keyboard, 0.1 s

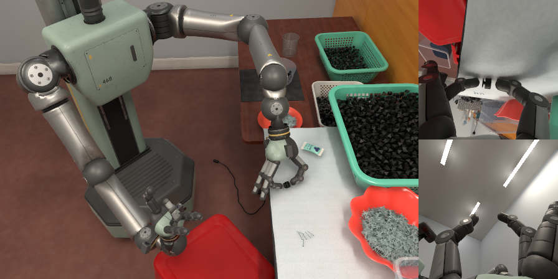R -157 656 454, -1 -100 -4, 78 2 -63, 34, tips 0 -27 145, 23 103 129, 0 25 147, -23 103 129. L 179 806 584, 14 82 -55, 95 4 31, 26, tips 0 21 128, 23 -92 138, 0 -23 130, -23 -87 141. Camera 813, -4 72 70, 100 6 0

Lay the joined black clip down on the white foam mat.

L> z5 index 0 -1 -1 middle 0 1 1 ring 0 -2 -1
